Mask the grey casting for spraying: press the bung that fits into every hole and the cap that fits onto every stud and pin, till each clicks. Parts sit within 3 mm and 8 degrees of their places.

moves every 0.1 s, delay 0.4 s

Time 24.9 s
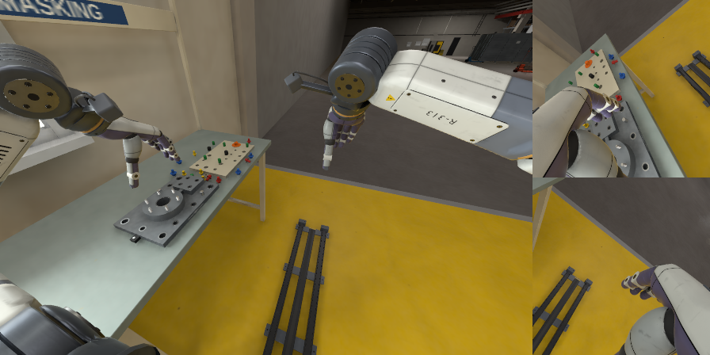C536 R542554351500600500536500593096t515488623i521606624m504606625r487607622l472604602e599526280 L438557339500600500464500407096t515512623i521394624m504394625r487393622l472396602e373561285 E521537

hold
E490503
E466509
E433519
E399528
E375535
E367537
E375534
E400528
E436518
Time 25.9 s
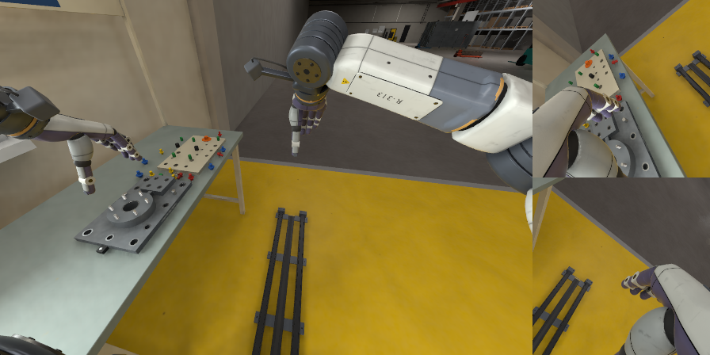C539 R515553358500600500515500599096t515488623i521606624m504606625r487607622l472604602e586525301 L415556324500600500485500401096t515512623i521394624m504394625r487393622l472396602e364560257 E508540

hold
hold
hold
hold
hold
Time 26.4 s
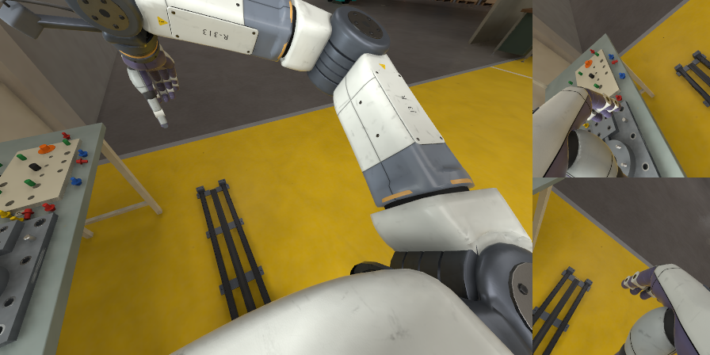C549 R440550345500600500457500590096t515488623i521606624m504606625r487607622l472604602e531521337 L377553261500600500543500410096t515512623i521394624m504394625r487393622l472396602e372557177 E474549

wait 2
B501500503
B503500508
B507500515
B510500521
B513500528
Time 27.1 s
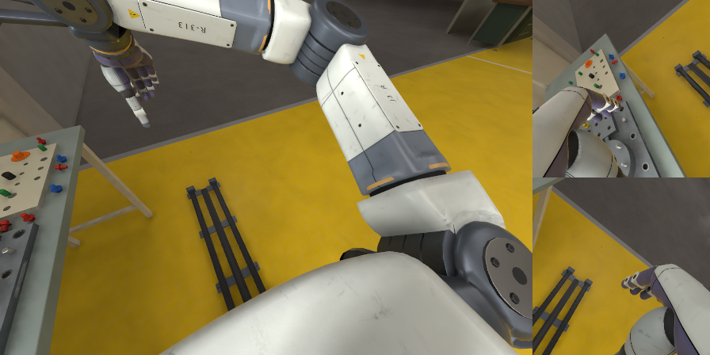C549 R435549342500600500453500588096t515488623i521606624m504606625r487607622l472604602e526521339 L376552255500600500547500412096t515512623i521394624m504394625r487393622l472396602e374557171 E472550

B516499534
B519499540
B523498546
B526497551
B530496557
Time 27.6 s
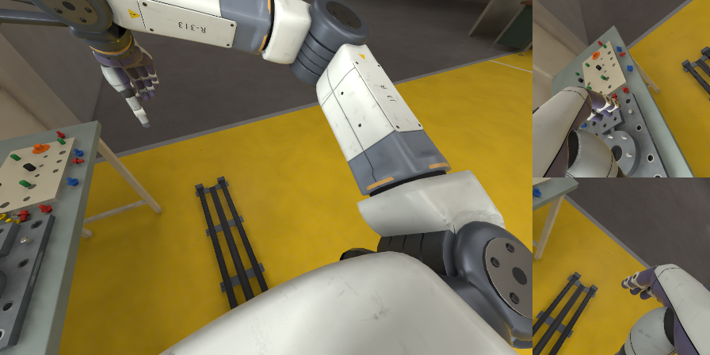C549 R435549342500600500453500588096t515488623i521606624m504606625r487607622l472604602e528521338 L376552255500600500547500412096t515512623i521394624m504394625r487393622l472396602e374557172 E472550

B533494562
B536491566
B539489571
B542487575
B545483578
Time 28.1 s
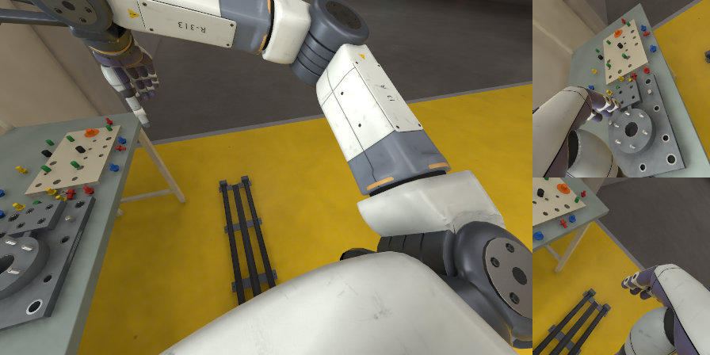C549 R435549342500600500453500588096t515488623i521606624m504606625r487607622l472604602e529521337 L376552255500600500547500412096t515512623i521394624m504394625r487393622l472396602e373557172 E472550

B547478582
B547475584
B548471587
B547467587
B547463589
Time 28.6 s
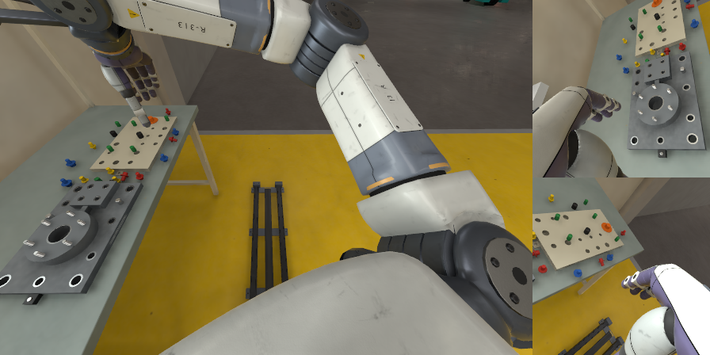C549 R436549342500600500453500588096t515488623i521606624m504606625r487607622l472604602e530521336 L376553255500600501547501412096t515512623i521394624m504394625r487393622l472396602e373557172 E472550

B545461589
B542457589
B539454589
B536453589
B532452588
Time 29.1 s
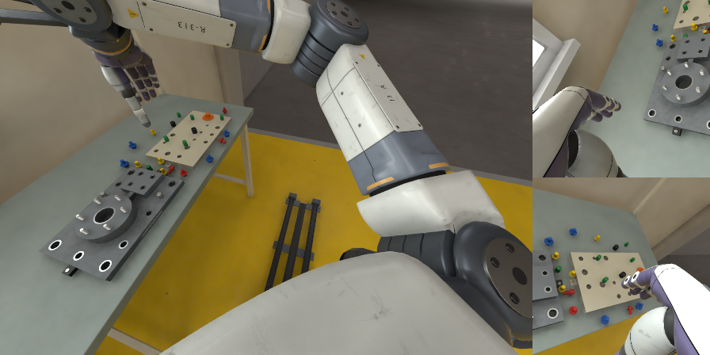C549 R435549342500600500453500588096t515488623i521606624m504606625r487607622l472604602e529521335 L376553255500600501547500412096t515512623i521394624m504394625r487393622l472396602e372557172 E472550

B527452586
B523453583
B519453581
B515455578
B512458574
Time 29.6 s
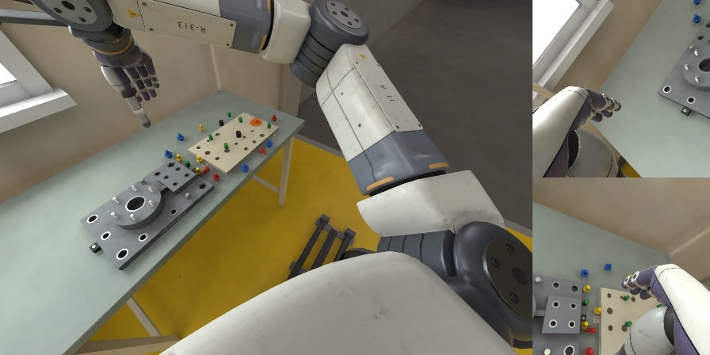C550 R435549342500600500453500588096t515488623i521606624m504606625r487607622l472604602e528521336 L376553255500600500547500412096t515512623i521394624m504394625r487393622l472396602e371557173 E472550

B509461570
B506464565
B504468560
B502472555
B500474551
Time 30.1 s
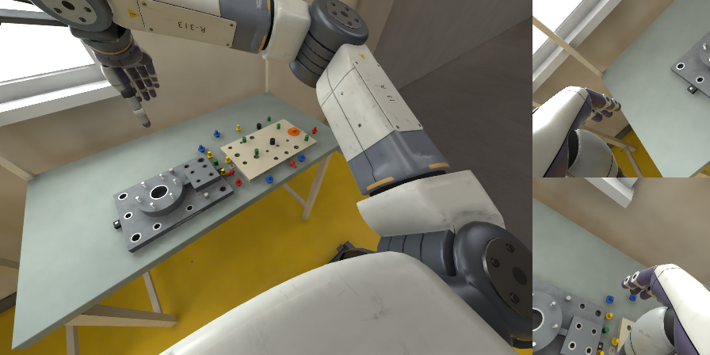C550 R435549342500600500453500588096t515488623i521606624m504606625r487607622l472604602e527521337 L376552255500600500547500412096t515512623i521394624m504394625r487393622l472396602e371557173 E472550

B499478545
B499481539
B499485532
B499488527
B499491521
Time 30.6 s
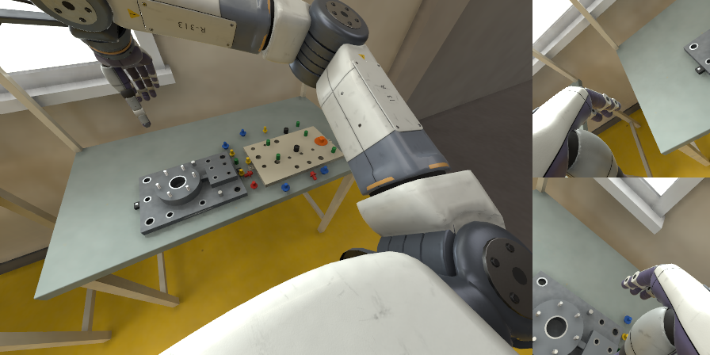C549 R435549342500600500453500588096t515488623i521606624m504606625r487607622l472604602e527521338 L376553255500600500547500412096t515512623i521394624m504394625r487393622l472396602e372557173 E472550

B499494514
B499497507
hold
hold
hold
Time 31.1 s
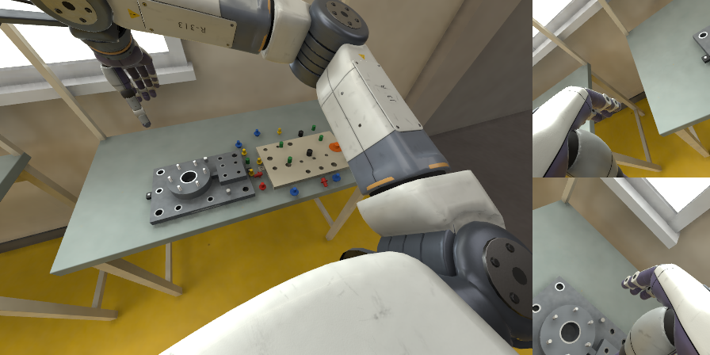C549 R435549342500600500453500588096t515488623i521606624m504606625r487607622l472604602e527521339 L376552255500600500547500412096t515512623i521394624m504394625r487393622l472396602e374557172 E472550

hold
Ri501500500r500489501l500498501
Ri502500500m501500500r500458494l502476507
Ri502500500m502500500r502437467l506446496
Rm502500500r503452448l507440467
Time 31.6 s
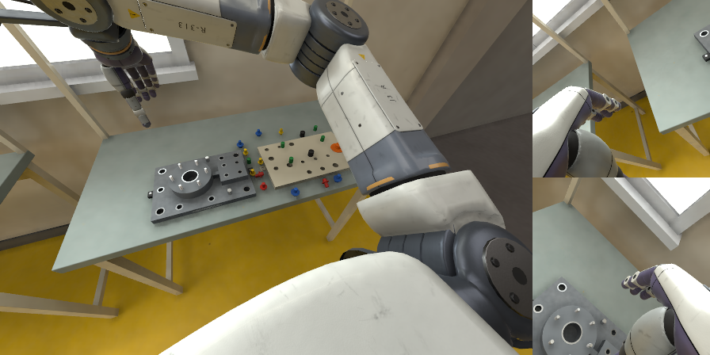C550 R435549342500600500453500588096t515488623i521606624m504606625r487607622l472604602e527521339 L376553255500600500547500412096t515512623i521394624m504394625r487393622l472396602e374557171 E472550

Rl505464455
Rl501491467
Rl500501486
Rr500500498l500501496
Rr500500496l500501497
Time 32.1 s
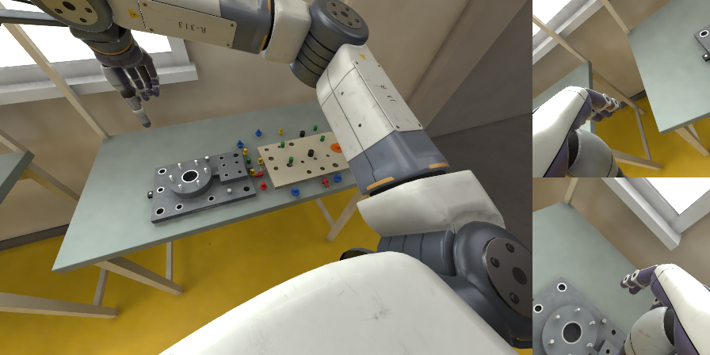C549 R436549342500600500453500588096t515488623i523605624m506606625r490540579l478540584e527521339 L376553255500600500547500412096t515512623i521394624m504394625r487393622l472396602e374557171 E472550

R499501498498500501500
R498503495496500502500
R496505492493500503500
R495507489489500505500e503506503
R494508485486500506500e505505503
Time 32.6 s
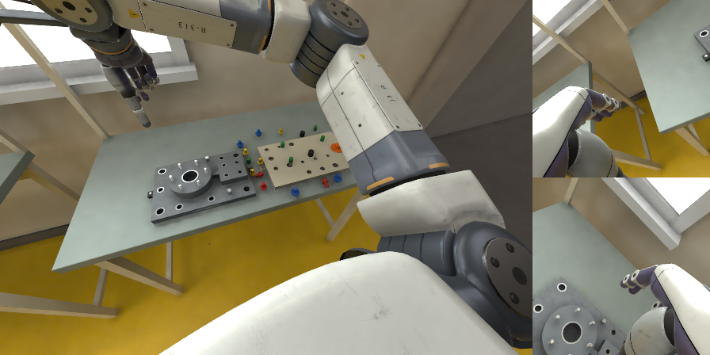C549 R435549342500600500453500588096t515488623i523606624m506606625r490540568l478539560e526521339 L376553255500600500547500412096t515512623i521394624m504394625r487393622l472396602e374557171 E472550

R493508481483500507500e505507504
R492507477480500509500e505511505
R491504475476501510500e507514506
R491502472472503510500e507515506
R491497469469504511500e507516506
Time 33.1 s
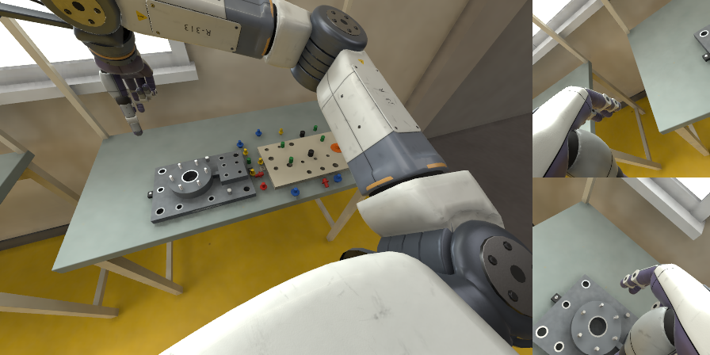C549 R433552336492598482452512587096t515488623i523606624m506606625r490540567l478539560e527524340 L376552255500600500547500412096t515512623i521394624m504394625r487393622l472396602e374557171 E472550

R492492468466505511500e508517506
R493485469462506511500e509519506
R494478471459507510500e510521506
R495471475455509510500e512523506
R497465482452510508500e511523505
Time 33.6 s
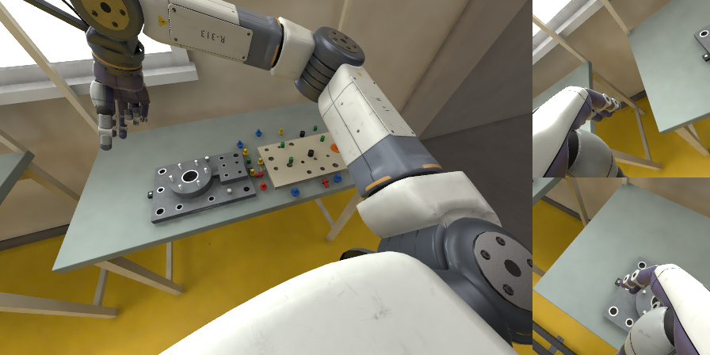C549 R427552320474577442451542577096t515488623i523606624m506606625r490540567l478539560e530530343 L376553255500600500547500412096t515512623i521394624m504394625r487393622l472396602e374557171 E472550

R499459491449510507500e514526505
R501454501447511505500e514525504
R504452513444511503500e515526504
R507453525441510501500e516526503
R509455539439510500500e517528501
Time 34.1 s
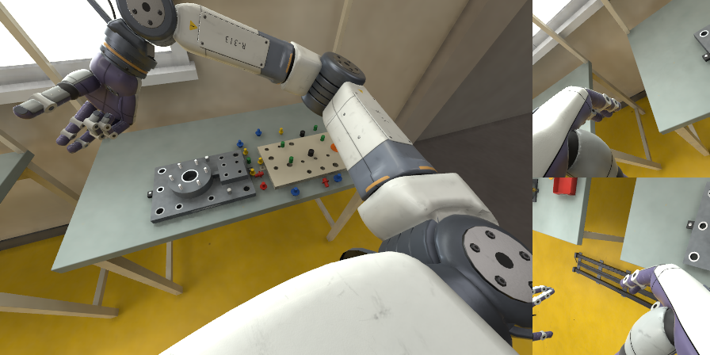C549 R424535306454512412450579536096t515488623i523606624m506606625r490540567l478539560e536540345 L376552255500600500547500412096t515512623i521394624m504394625r487393622l472396602e374556171 E472550

R511462551437509498500e517529500
R513469560436507497500e517525499
R515483564436504496500e517526498
R515491562436501496500e516524497
R513499555436498495500e513519497
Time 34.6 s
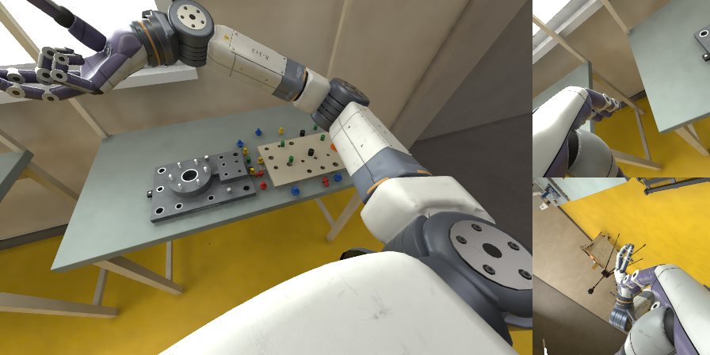C550 R426509319440435453448576461096t515488623i523606624m506606625r490540567l478539560e543553347 L376552255500600500547500412096t515512623i521394624m504394625r487393622l472396602e374557171 E472550

R509505542438494493500
R505509528441491493500
R502514518442489492500
R501524512441488490500
R503534511442491487500e510507498
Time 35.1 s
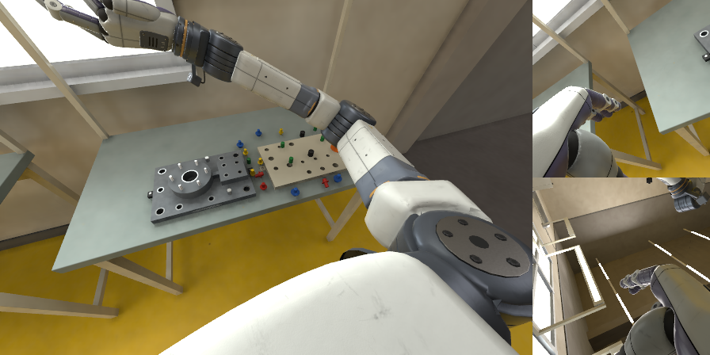C550 R433503352432436537450503413096t515488623i523606624m506606625r490540567l478539560e552564346 L376552255500600500547500412096t515512623i521394624m504394625r487393622l472396602e374557171 E472550

R507545514446497484500
R513552518455503481500
R520554520463508481500
R526553519469511481500
R529552517471512481500e517507495
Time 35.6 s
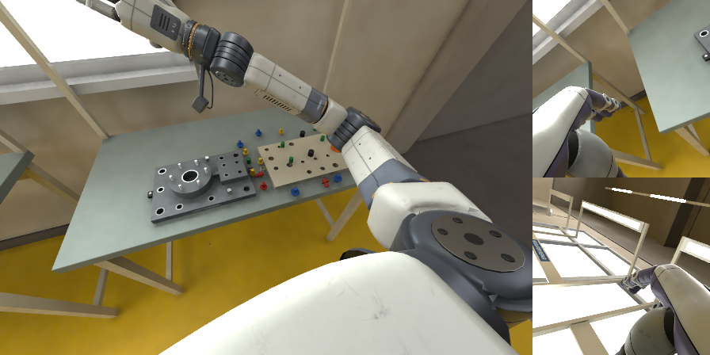C549 R434517362418505557456430444096t515488623i523606624m506606625r490540567l478539560e556568345 L376552255500600500547500412096t515512623i521394624m504394625r487393622l472396602e374556171 E472550

R532550513473512481500e516506495
R533548508475512482500e515506495
R535544504477513483500e514503496
R536540501479513484500e513502496
R536535499481512485500e513502496
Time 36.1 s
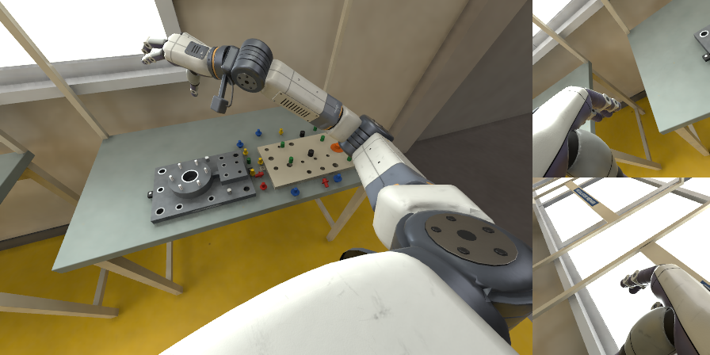C549 R446547371438563547428430500096t515488623i523606624m506606625r490540567l478539560e565572343 L376552255500600500547500412096t515512623i521394624m504394625r487393622l472396602e374557171 E472550

R535532497482511485500e511502496
R533529496484511486500e510503496
R532526495486511487500e509502496
R530523495488510489500e509502496
R527519496489509490500e508501497
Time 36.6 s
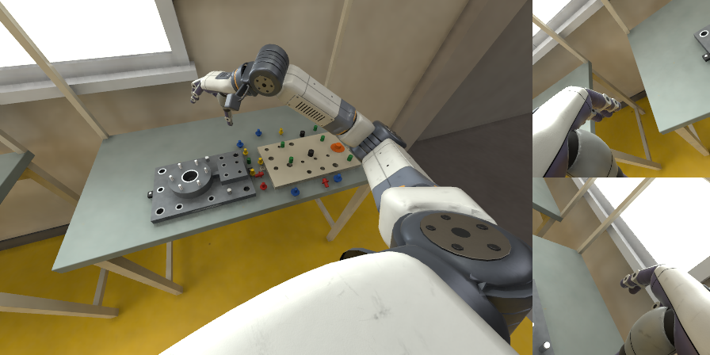C549 R466569371468591527417460538096t515488623i523606624m506606625r490540567l478539560e573574340 L376552255500600500547500412096t515512623i521394624m504394625r487393622l472396602e374556171 E472550

R524517497491509491500e505500498
R521513497492508492500e505501498
R517510497494506493500e504501498
R513508498496504495500
R508505499497503497500
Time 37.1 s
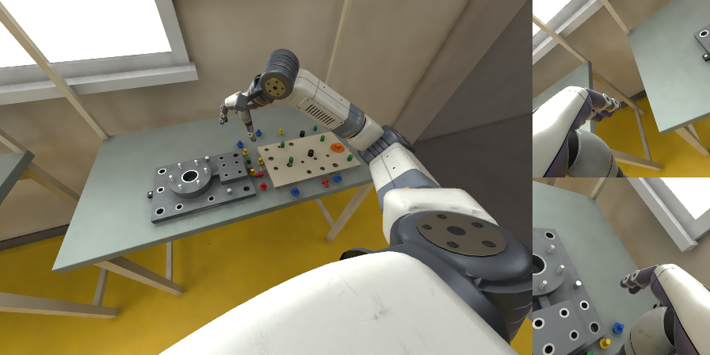C549 R482582368490599508421488559096t515488623i523606624m506606625r490540567l478539560e578576338 L376553255500600500547500412096t515512623i521394624m504394625r487393622l472396602e374557171 E472550

R504503500
R501501500
hold
hold
hold
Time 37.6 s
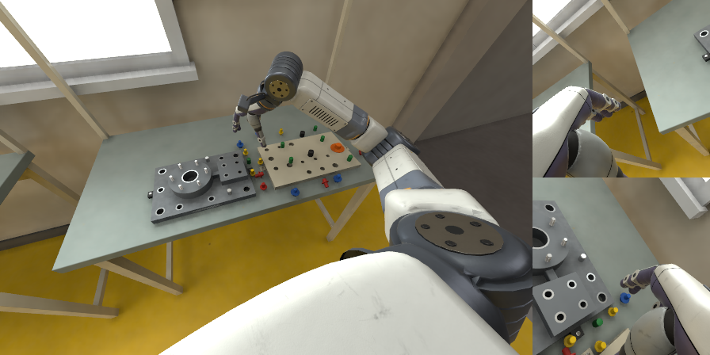C549 R489586366499600500426500567096t515488623i523606624m506606625r490540567l478539560e580576337 L376553255500600500547500412096t515512623i521394624m504394625r487393622l472396602e374557171 E472550

R500503500500502500500t500510501i500486501m500489500
R500508500500505500500t500512501i500485501m500488500
R500514500500508500500t500513501i500488500m500488500
R500517500500511500500t500512500i501489500m500488500
R500520499500515500500t500512500i501488500m500488500
R500521499500519500500t500511500i500488500m500488500
R500521499500520500500t500511500i500488500m500488500
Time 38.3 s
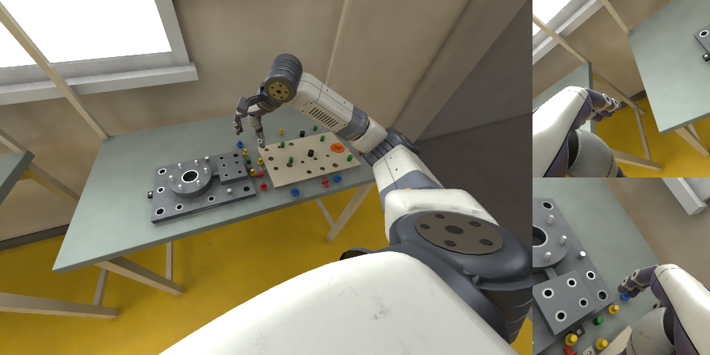C549 R490588366500600500428500569084t515496624i523593626m506597625r490540567l478539560e580577337 L376553255500600500547500412096t515512623i521394624m504394625r487393622l472396602e374557171 E472550

R500521499500520499500t500510500i500493500m500488500
R500521500501519499500t500510500i500495500m500495500
R500522500500519500500t500503500i500497500m500495500
R500522500500520500500t500503500
R500523500500520500500t500503499i500498499m500497499r500500499
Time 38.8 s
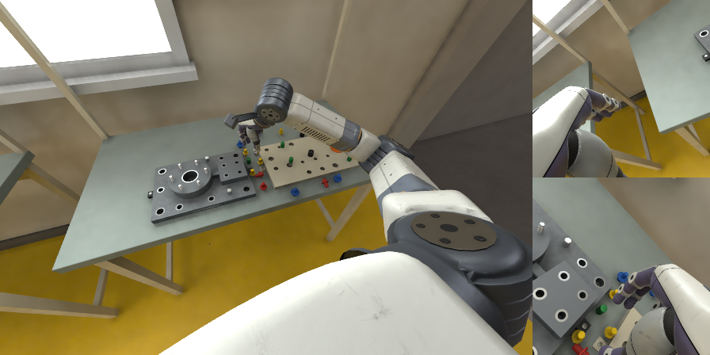C549 R490598366499600500449500586048t515514625i524575626m506578625r490540567l478539560e579582335 L376553255500600500547500412096t515512623i521394624m504394625r487393622l472396602e374557171 E472550

R499523500500517499500t501512497i499494498m500495498r500500498l501500498
R499522500500514499500t500503500i500498500m500498500r500501500l501500500
R500519500t500506499i500497500m500497499r500501498l500500499
R500516499500503500500t499495501i500503501m500502501r500500501l500500501
R501509500
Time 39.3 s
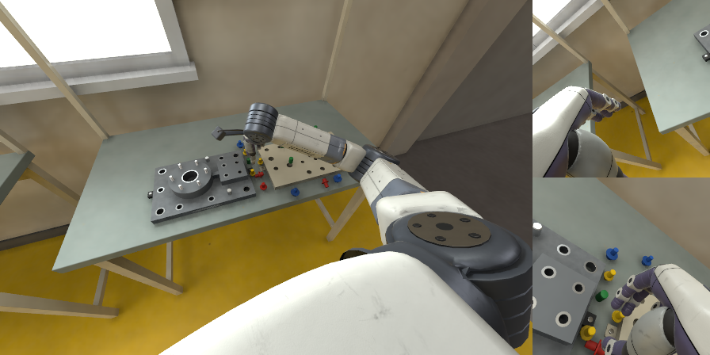C549 R490609366499600500482500598031t515523624i524569625m506569625r490540566l478539560e573588334 L376553255500600500547500412096t515512623i521394624m504394625r487393622l472396602e374557171 E472550

hold
hold
hold
R499509500t500504500i500495500m500495500
R499518500
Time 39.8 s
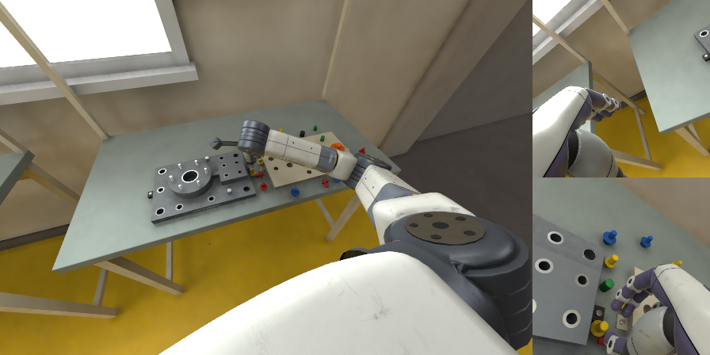C549 R490618366500600500495500600027t515527624i523568625m506568625r490540566l479539559e571593332 L376553255500600500547500412096t515512623i521394624m504394625r487393622l472396602e374557171 E472550

R499521499t500504500i500495500m500495500
R499518500t500503500i500495500m500495500
R499512500t500503500i500495500m500495500
R500507500t500503500i500495500m500495500
Rt500503500i500495500m500496500e502498501
R500501500t500503500i500497500
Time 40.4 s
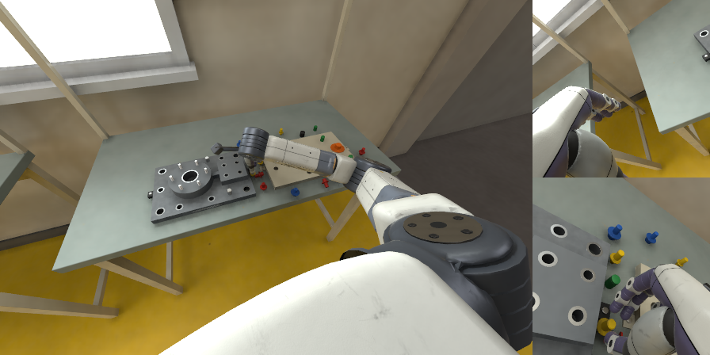C549 R489623366500600500495500600020t515529624i523564625m506564625r490540566l479539560e571595331 L376553255500600500547500412096t515512623i521394624m504394625r487393622l472396602e374557171 E472550

R500500500t500504500
Rt500502499i500498499m500498499
Rt501506498i499495498m500496498r500500498l500500498
Rt501511497i499493498m500493497r500500497
Rt501512496i499494498r500500497l501500497
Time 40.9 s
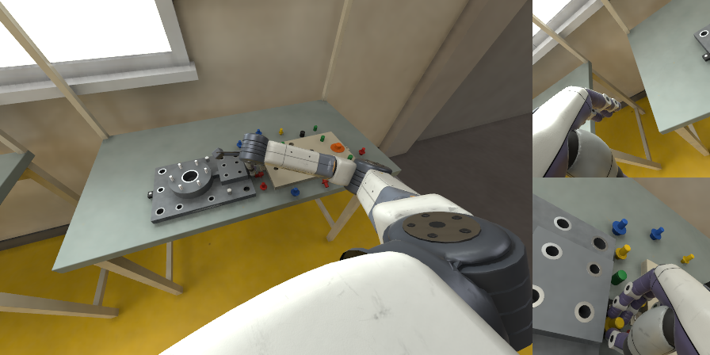C549 R489627366500600500495500600009t515533624i524556626m506557625r490540566l479539560e572595331 L376553255500600500547500412096t515512623i521394624m504394625r487393622l472396602e374557171 E472550

Rt501512496i499494498r500500497
Rt501513496i498493498m499494497r500500497l501501498
R500497500t501512496m499493497r500500497l500500498
R500492500r500500497l500500498
R499484500500498500500
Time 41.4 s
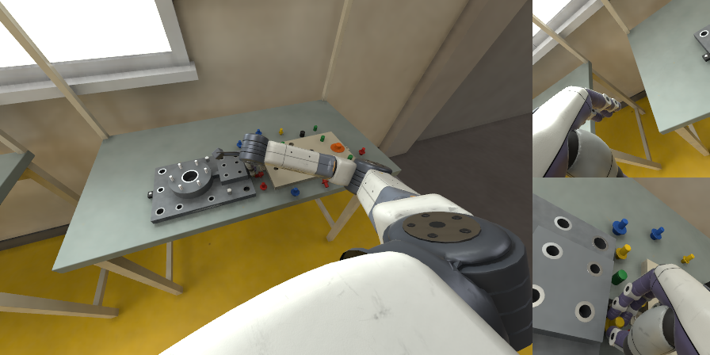C549 R489627366500600500495500600005t515535624i524554625m506555625r490540564l479539557e572596330 L376553255500600500547500412096t515512623i521394624m504394625r487393622l472396602e374557171 E472550

R497478499500495500500m500494497r500501497l500501498
R494477497500490500500
R490480495500486500500
R487483494500483500500i499493497r499501499l500501498
R485484494500481500500
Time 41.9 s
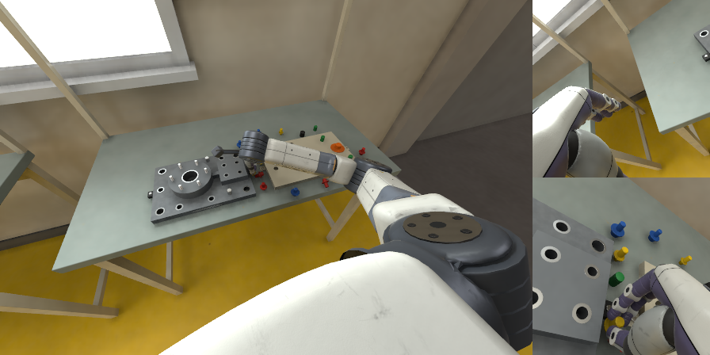C549 R489624366500600500494500600004t515535624i523554626m506555625r491540559l479540554e572595331 L376553255500600500547500412096t515512623i521394624m504394625r487393622l472396602e374557171 E472550

R485486494500482500500
R486487495500485501500r500502499
R488492495500489501500
R491498496500493500500
R495502497
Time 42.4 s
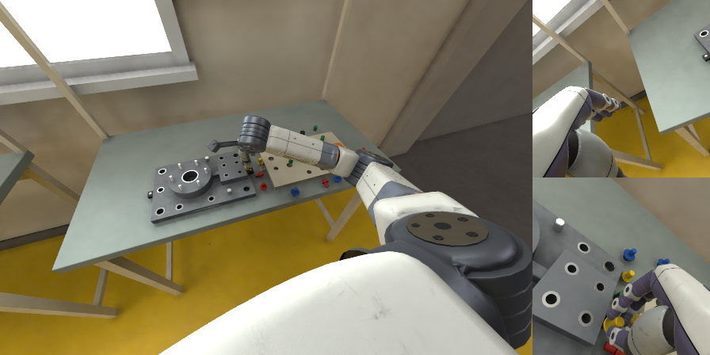C549 R484614363500600500470500595004t515535624i524554625m506555625r490541557l478541551e571590334 L376553255500600500547500412096t515512623i521394624m504394625r487393622l472396602e374557171 E472550

R498502499500499500500
hold
R500500500
hold
R500501500
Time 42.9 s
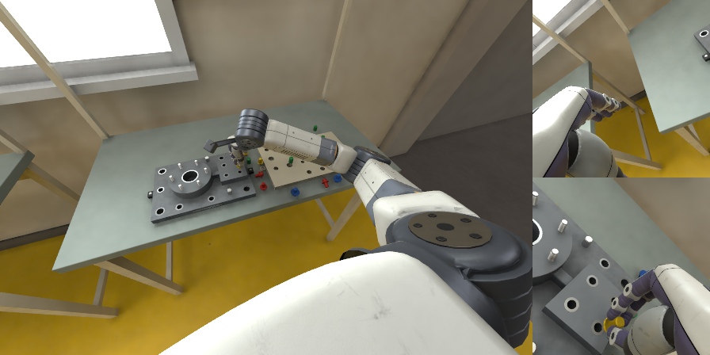C549 R479610361500600500453500588004t515535624i524554625m506555625r490543556l478541551e569589335 L376553255500600500547500412096t515512623i521394624m504394625r487393622l472396602e374557171 E472550

R498505501
R498510501e501501499
R498511501e502501499
R499510500
R500508500
R500507500
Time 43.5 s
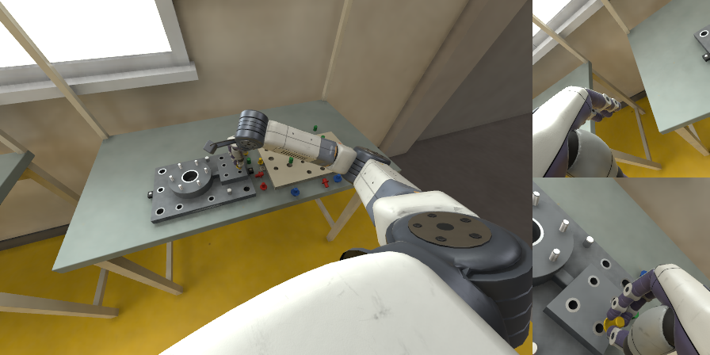C549 R478611361500600500453500588004t515535624i524554625m506555625r490543556l478541551e569590335 L376553255500600500547500412096t515512623i521394624m504394625r487393622l472396602e374557171 E472550

R501508500
R501511499
R501513499
R500514500
hold
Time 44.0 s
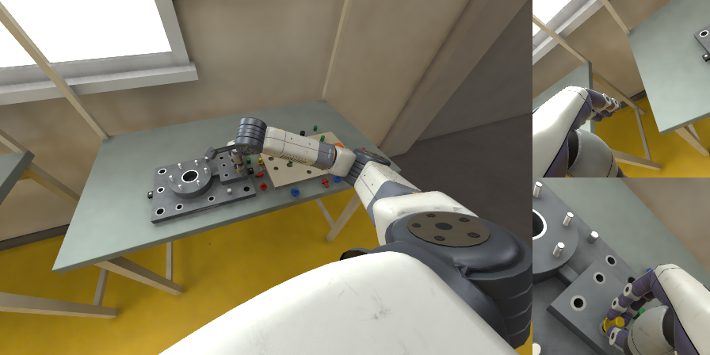C549 R478616361500600500453500588004t515535624i524554625m506555625r490543556l478541551e570591334 L376553255500600500547500412096t515512623i521394624m504394625r487393622l472396602e374557171 E472550

hold
hold
R501505500t501506498i499497499m500497499
R501502500t500501500i500501500m500500501
R501501500t500498500i500502500m500502500
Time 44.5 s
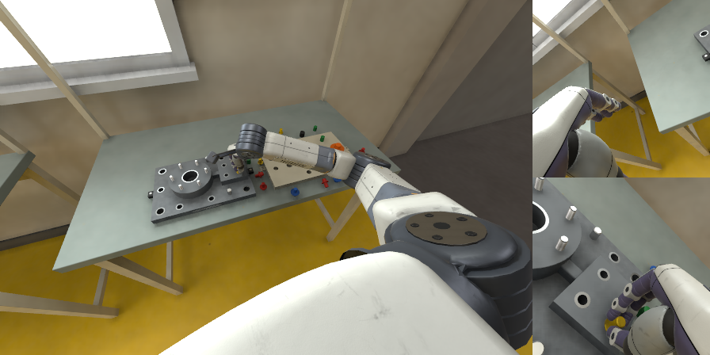C549 R477619362500600501453499588004t515535623i524553625m506554624r490543556l478541551e570592334 L376553255500600500547500412096t515512623i521394624m504394625r487393622l472396602e374557172 E472550

R500499500t500496500i500504500m500504500
R500494500t500489500i501514500m500513500r500499502l500499501
R500488500t500488500i501518499m500516500r500497503l500498505
R501480503500501500500t500493500i500512500m500511500r500498506l501498505
R503476509500503500500i499504501r500499503l501498504
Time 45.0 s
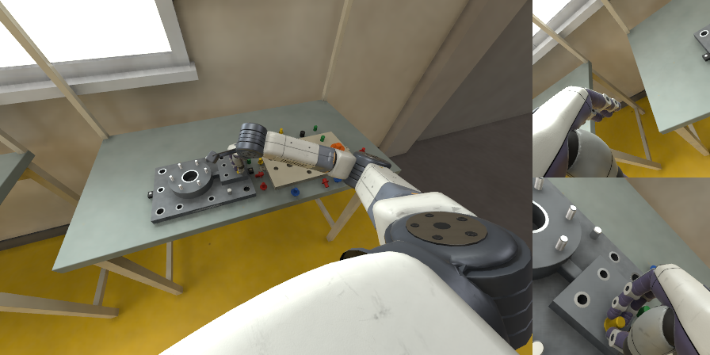C549 R478619361500600500453500588008t515533624i524555625m506556625r490543556l478541551e570592333 L376553255500600500547500412096t515512623i521394624m504394625r487393622l472396602e374557171 E472550

R506485521500508500500t500500501r500500502l500500504
R509499531500513500500r500500502
R511510534500516500500l500500502
R510513533500517500500r500500502l501500501
R509514529500515500500r500500502
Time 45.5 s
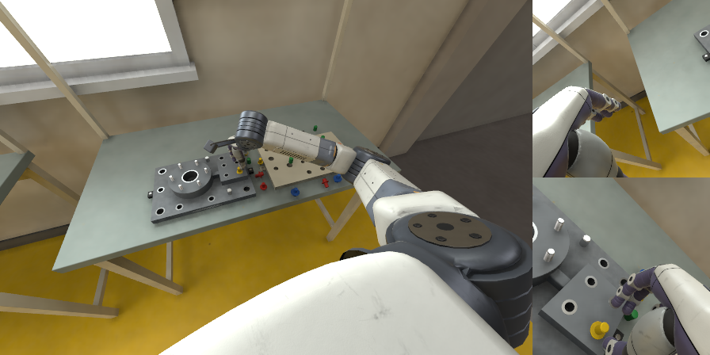C549 R479611364500600500456500590034t515522624i524572625m506571625r490540561l479539556e569589335 L376553255500600500547500412096t515512623i521394624m504394625r487393622l472396602e374557171 E472550

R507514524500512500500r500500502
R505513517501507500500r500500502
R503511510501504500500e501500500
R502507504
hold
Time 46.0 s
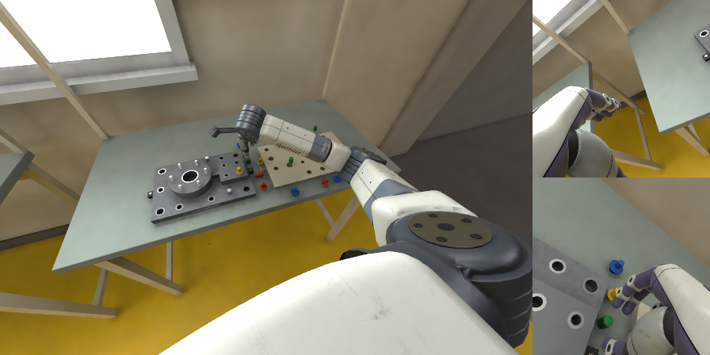C549 R484616380500600499481501598034t515522625i524571626m506571625r490540564l479539559e567590335 L376553255500600500547500412096t515512623i521394624m504394625r487393622l472396602e374557171 E472550

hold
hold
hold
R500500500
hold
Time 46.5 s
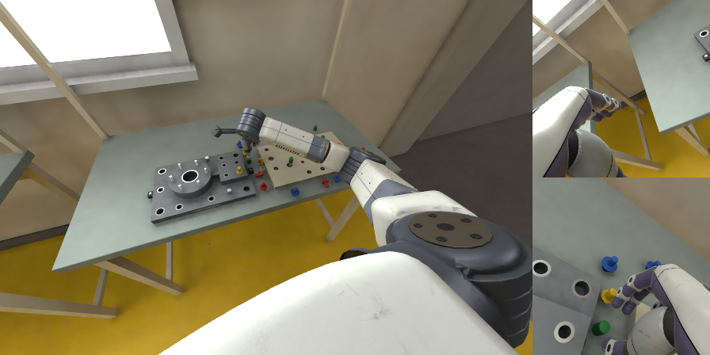C549 R485620384500600500486500599034t515522625i524571626m506571625r490540566l479539559e567590335 L376553255500600500547500412096t515512623i521394624m504394625r487393622l472396602e374557171 E472550

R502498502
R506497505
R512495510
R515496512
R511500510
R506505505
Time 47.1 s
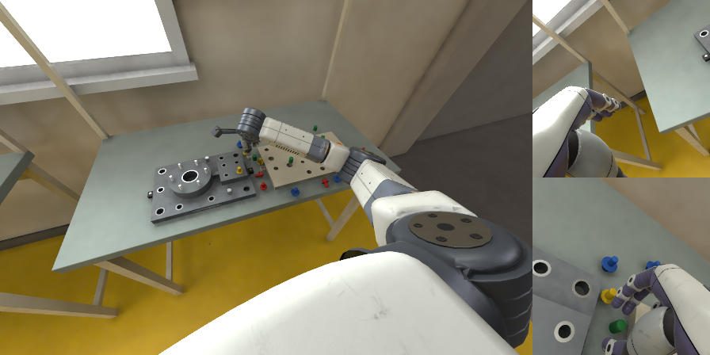C549 R485620384500600500486500599034t515522625i524571626m506571625r490540566l479539559e567590335 L376553255500600500547500412096t515512623i521394624m504394625r487393622l472396602e374557171 E472550

R502505501
hold
hold
hold
R499510500t500506500i500494500m500496501
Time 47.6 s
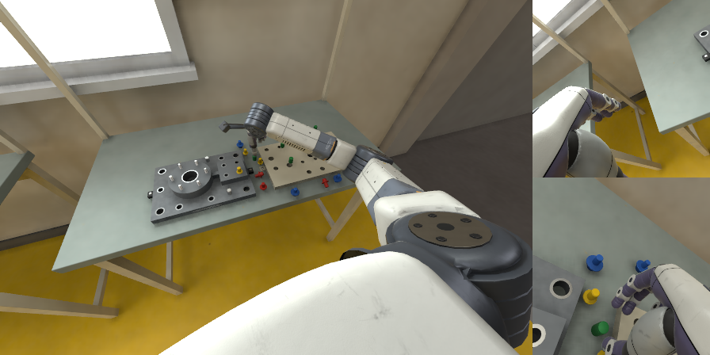C549 R490619388500600500486500599034t515522625i524571626m506571625r490540566l479539559e570589335 L376552255500600500547500412096t515512623i521394624m504394625r487393622l472396602e374557171 E472550

R499518501
R499521500t500506499i500493499m500495500
R500517500t500505500i500493500m500494500
R500512500t500504500m500494500
R500507500t500503500i500495500m500495500
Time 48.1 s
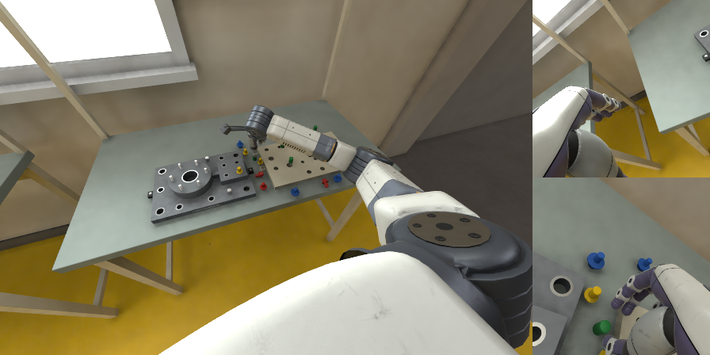C549 R490622388500600500486500599028t515525625i524568626m506569625r490540566l479539559e571589335 L376553255500600500547500412096t515512623i521394624m504394625r487393622l472396602e374557171 E472550

R500503500t500505500i500494500m500494500
Ri500494500m500494500
Rt500500499i500500499m500497500
Rt501506498i499497498m500497498
Rt501513496i498494498m500495497r500500497l500500498
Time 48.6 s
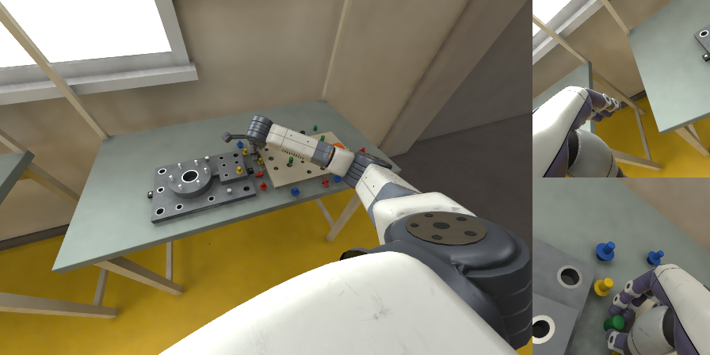C549 R490629388500600500486500599013t515532625i524559626m506561626r490540566l479539559e571592333 L376553255500600500547500412096t515512623i521394624m504394625r487393622l472396602e374557171 E472550

Rm500496497
Ri499494498r500500497l501500497
Rt500510497r500500497
Rr500500497l501501498
R500497500r500500497l500500498
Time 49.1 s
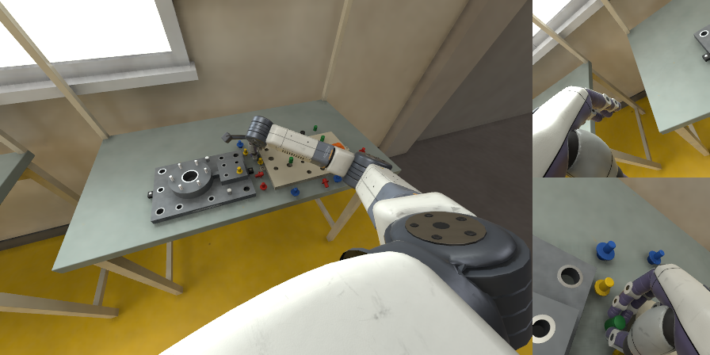C549 R490629388500600500486500599009t515534624i524557626m506558625r490540564l479539558e571592333 L376553255500600500547500412096t515512623i521394624m504394625r487393622l472396602e374557171 E472550

R499492500
R496484497500499500500t501510497r500501497l500500498
R490477493500497500500
R481473487500493500500
R471473480500488500500r499501498l500501499e485491509
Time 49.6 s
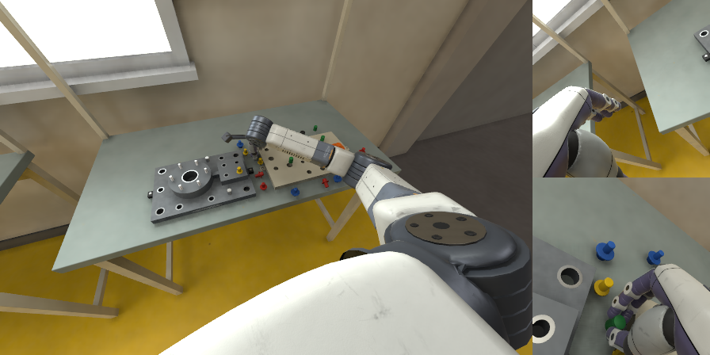C549 R490628388500600500486500599008t515534624i524556625m506558625r491540560l479539554e571592333 L376553255500600500547500412096t515512623i521394624m504394625r487393622l472396602e374557171 E472550

R465476475500484500500e482491509
R464478474499483500500
R464481473499482500500r500502499l500501499
R465483474500482500500
R464485474500482500500
